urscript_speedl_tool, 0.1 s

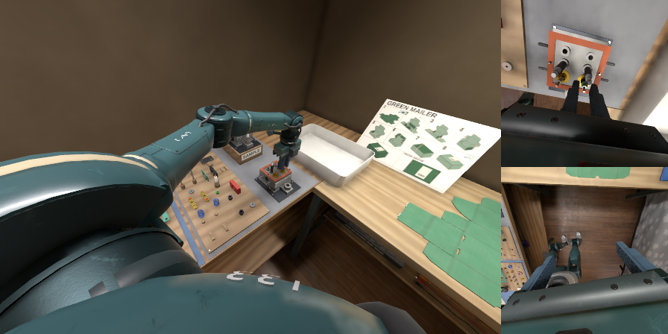R 452 87 -8, 0 100 0, 79 0 -62, 110. L 145 481 544, 0 100 0, 80 0 60, 19. Base. Head 38 42. Camera 580, 0 67 74, 100 0 0

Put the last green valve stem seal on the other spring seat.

speedl(in_tool([0.000, 0.000, 0.000, 0.00, 0.00, 0.00]), a=5) # right
rq_move(0) # right
speedl(in_tool([0.025, -0.057, -0.151, 0.00, 0.00, 0.00]), a=5) # left
rq_move(210) # left
set_base([0.000, 0.000, 0.00])
set_head([0.00, 0.00])
